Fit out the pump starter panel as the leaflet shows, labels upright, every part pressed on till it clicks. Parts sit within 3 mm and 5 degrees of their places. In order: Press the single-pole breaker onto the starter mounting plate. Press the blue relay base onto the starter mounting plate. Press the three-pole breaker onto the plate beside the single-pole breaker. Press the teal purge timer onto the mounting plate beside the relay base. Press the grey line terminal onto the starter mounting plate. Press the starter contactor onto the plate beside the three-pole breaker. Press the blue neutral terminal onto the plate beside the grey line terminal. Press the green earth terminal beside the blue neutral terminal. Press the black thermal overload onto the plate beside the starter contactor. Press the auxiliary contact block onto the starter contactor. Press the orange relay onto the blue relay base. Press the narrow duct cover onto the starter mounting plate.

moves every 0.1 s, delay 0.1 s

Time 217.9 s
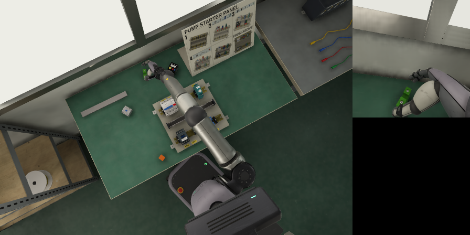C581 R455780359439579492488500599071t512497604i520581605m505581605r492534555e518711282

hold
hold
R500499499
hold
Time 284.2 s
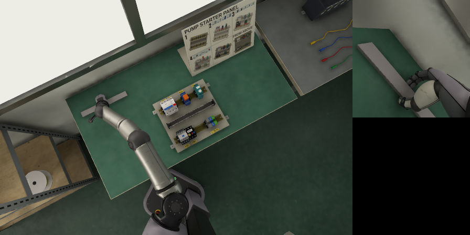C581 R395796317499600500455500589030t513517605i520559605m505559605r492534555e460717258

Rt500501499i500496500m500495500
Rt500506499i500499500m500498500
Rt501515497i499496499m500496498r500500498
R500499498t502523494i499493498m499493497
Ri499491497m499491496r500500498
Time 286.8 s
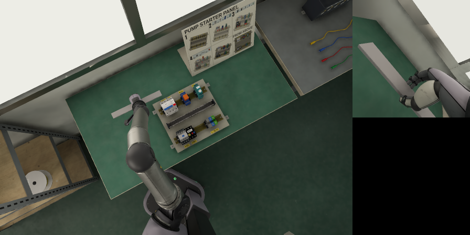C581 R449770310499600500455499589024t513520604i520557605m505557605r492536547e469670243

R575490487
R575492487
R575495487
R575498487e523498506
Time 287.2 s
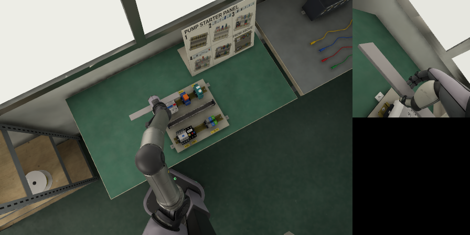C581 R473767307499600500454499589024t513520604i520557605m505557605r492536547e477665241

R575500488e521502509
R574503488e521507513
R574506488e517514519
R569511489e520518522
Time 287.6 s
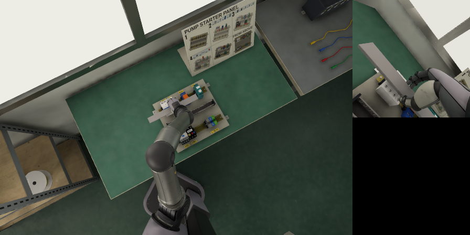C581 R497767303499600500454499589024t513520604i520557605m505557605r492536547e485665244

R562517490e524522524
R547524492
R532530494
R517529496
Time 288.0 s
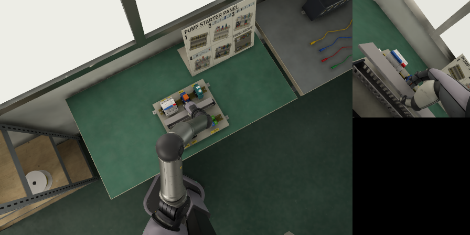C581 R516773300499600500454499589024t513520604i520557605m505557605r492536547e492671251

R507523498
R502515499
R500509499
R499505499
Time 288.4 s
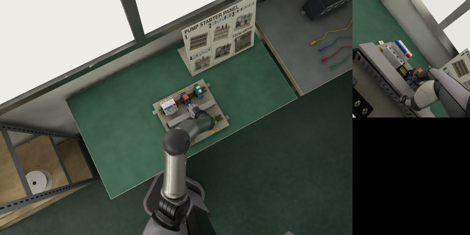C581 R519780300499600500454499589024t513520604i520557605m505557605r492536547e497676255

R499503499
hold
hold
R500500499500499500500
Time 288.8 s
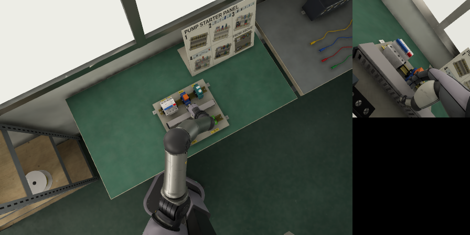C581 R519782300499600500454499589024t513520604i520557605m505557605r492536547e498677256

hold
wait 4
R498499499
hold
hold
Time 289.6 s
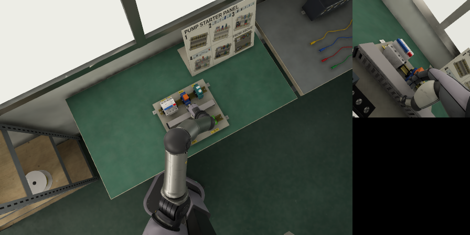C581 R519782300499600500453500588024t513520604i520557605m505557605r492536547e498678256

hold
hold
R499501499501500501500
R499504500502499502500
R499508500
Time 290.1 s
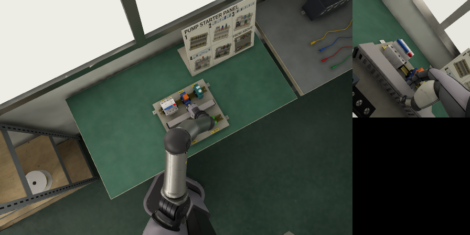C581 R519782300499600500453499588024t513520604i520557605m505557605r492536547e498678256

R500510500t501520494i499488497
R500508499
R500505499
hold
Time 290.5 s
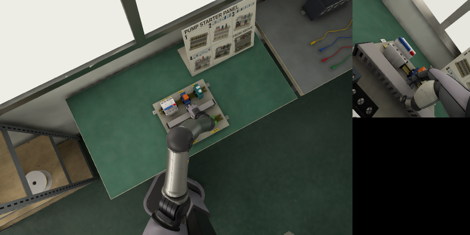C581 R519785300497600502453497588024t513520604i520557605m505557605r492536547e500680257

R499500499
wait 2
R499501499t503531488i498483494m499484493
R499503499t505539481i497479491m499480490
R500505499i497478491m499479490
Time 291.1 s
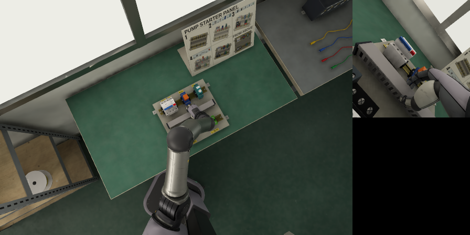C581 R519785300497600502453497588024t513520604i520557605m505557605r492536547e501680257

R500506499t505541480i497478491m499479490
R500509499
R500511499
R501512499
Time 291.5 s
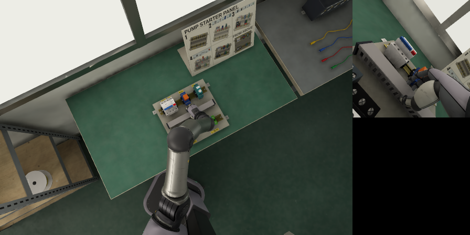C581 R518786300497600502452497588023t512520605i521556605m499556604r492536547e501681258

R501512499t506542478i497480492m505481491
hold
R500510499
R499505499
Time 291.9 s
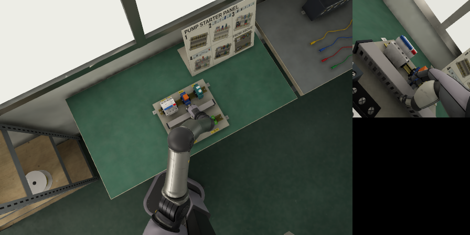C581 R519787300497600503453496588023t513521604i521556605m504556604r492536547e502681258

R499500498
R499497498
R499495498
R499495498
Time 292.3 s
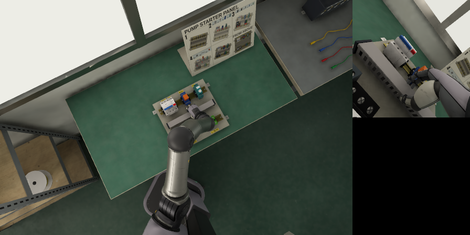C581 R519786300497600502453497588023t513521604i522557605m505557605r492536547e501681258

R499495498
hold
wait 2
R498498498t502523493i497489497m499489496
R498499498t500499500i500499500m500499500
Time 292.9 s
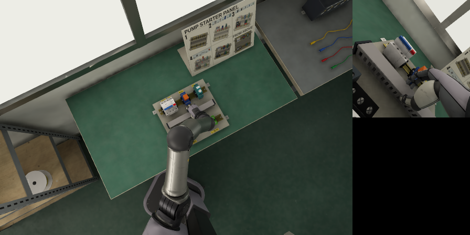C581 R519786300497600501453497588023t513521604i522557605m505557605r492536547e501680257

Rt500499500i500501500m500501500
Rt500498500i501502500m501502500
Rt500497500i501503500m500503500
R500497499t500492500i500508500m500508500r500499502
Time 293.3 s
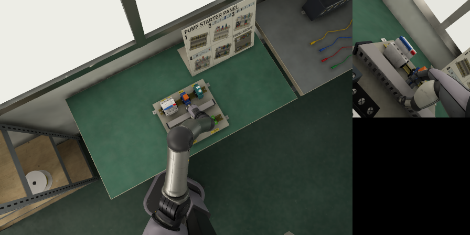C581 R518786300497600502453497588029t513518605i522560605m506559606r492536547e501680257

R500488500t500486500i499516500m500515500r500499504
R501476499t500482500i498520500m500520500r500498505
R506461496i498513500m500513500r500499505
R513450492r500499504
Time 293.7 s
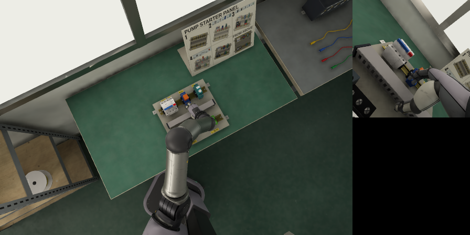C581 R519782300497600502453497588063t513502605i521578606m506577606r492534552e499679256

R524448486
R535451480e489488490
R541461477t500501500r500500501e496497497
R542470476e503501501
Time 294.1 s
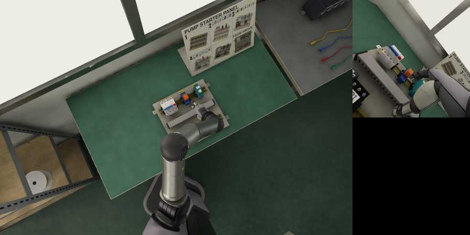C581 R527766296497600502453497588070t513497605i520580606m505580606r492533555e496671251

R538479479e511502502
R533485481
R526490485
R519493489
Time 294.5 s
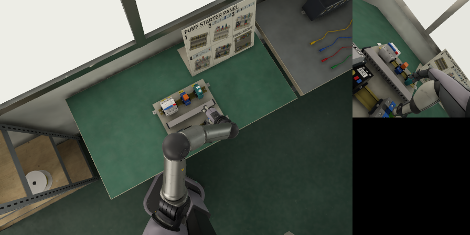C581 R539759289497600502453497588069t513498605i520580606m505580606r492534555e497672251

R511496493
hold
hold
R500499499
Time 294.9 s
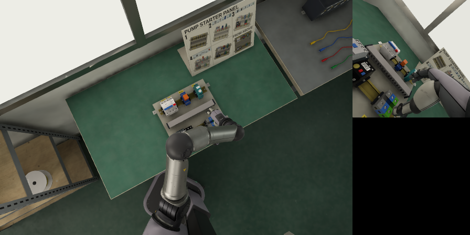C581 R543758287497600502453497588069t513498605i520580606m505580606r492534555e500672251

hold
hold
hold
hold
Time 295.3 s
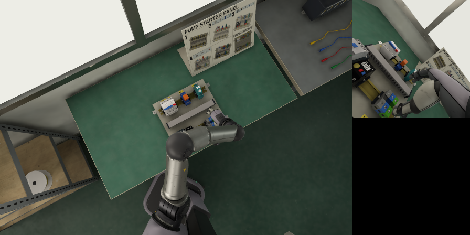C581 R543758287497600502453497588069t513498605i520580606m505580606r492534555e500672251

hold
hold
hold
hold
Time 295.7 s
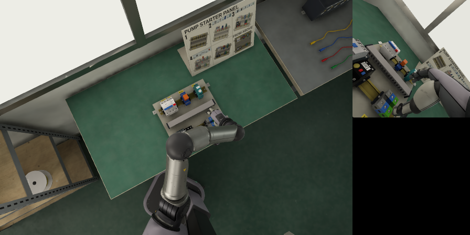C581 R543758287497600502453497588069t513498605i520580606m505580606r492534555e500672252

done
